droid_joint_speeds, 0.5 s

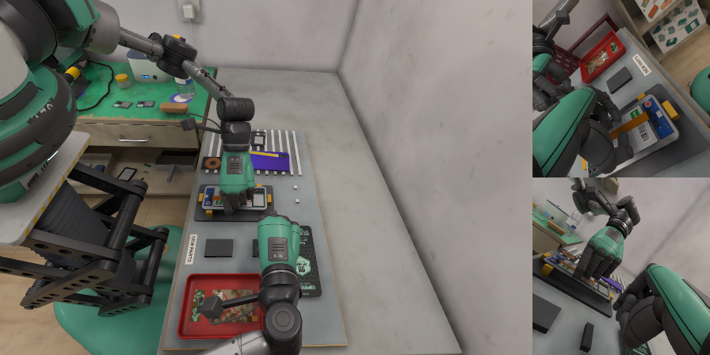R joints 36 33 -30 82 115 -72 -82, 492 -72 70, -1 63 -77, 1 77 63, 0, tips 21 44 80, 17 48 124, 6 44 74, -10 40 66, -22 39 60. L joints 56 40 -64 110 75 -66 -32, 412 19 38, 2 4 -100, -1 100 4, 7, tips 18 -31 106, 18 -63 107, 7 -44 74, -10 -40 66, -21 -39 60. Torso joints 218. Base. Camera 457 -335 538, 6 65 -75, 100 -2 6

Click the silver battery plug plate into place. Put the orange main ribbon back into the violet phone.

[0.00, 0.00, 0.00, 0.00, 0.00, 0.00, 0.00, 1.00, 0.000, 0.000, 0.000, 0.000, 0.000, 0.000, 0.000, 0.000, 0.000, 0.000, 0.000, 0.000, 0.000, 0.000, 0.000, 0.02, 0.13, 0.11, -0.01, 0.20, -0.06, -0.19, 1.00, 0.003, -0.027, -0.012, 0.006, 0.029, -0.015, 0.000, 0.000, -0.005, 0.000, -0.001, -0.005, 0.001, 0.000, -0.006, 0.000, 0.000, 0.000, 0.000]
